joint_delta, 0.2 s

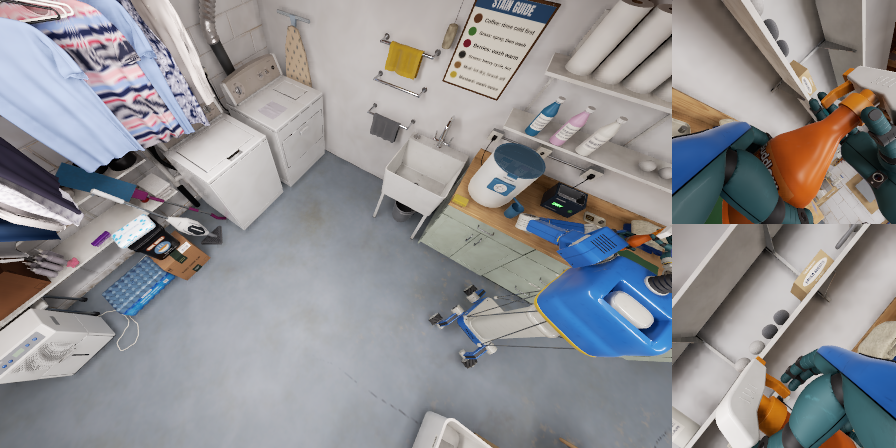R joints 26 26 -27 126 -157 39 -68, 540 46 1304, 16 98 8, 99 -16 -5, 76, tips 15 1 124, 21 92 125, 4 92 126. L joints 18 50 -34 121 44 -9 98, 522 32 1197, 6 -100 0, -100 -6 0, 62, tips 15 -10 125, 21 -92 126, 4 -82 124. Torso joints 769. Base. Camera -1177 547 2350, 27 40 -88, 84 -55 1

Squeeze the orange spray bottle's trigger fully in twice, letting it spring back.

R499501501502500501500500t500500500i500500500m500499500 L500500502502499497500485t504476498i500519501m500505499 B500500500
